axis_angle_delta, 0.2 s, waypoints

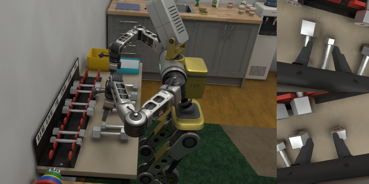R 392 -207 112, 14 -7 -99, 3 -100 8, 46. L 379 195 108, 25 0 -97, 1 -100 0, 46. Base. Camera 223 1333 942, 0 -86 -52, -100 -3 5

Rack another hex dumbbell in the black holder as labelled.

right position: -4.4 -2.9 -0.7; rotation: 0.64 0.77 0.00 3.2
left position: -3.8 -2.3 -0.6; rotation: -0.30 0.95 -0.09 0.5
base: 0.0 0.0 0.0
